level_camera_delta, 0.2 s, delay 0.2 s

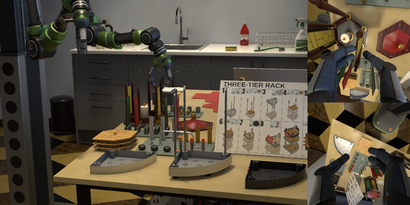R -275 223 1880, 0 100 0, -22 0 98, 45, tips 0 -31 145, 12 31 147, -12 31 147. L 15 447 2305, -14 99 4, 95 15 -27, 19, tips 0 18 146, 12 -17 147, -12 -17 147. Base. Camera 639, -1 22 97, 100 2 0

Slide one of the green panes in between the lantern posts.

R500500500500500500501t500500500i500500499m500500499 L512454428483496504489t500493498i500505499m500505499 B500500500
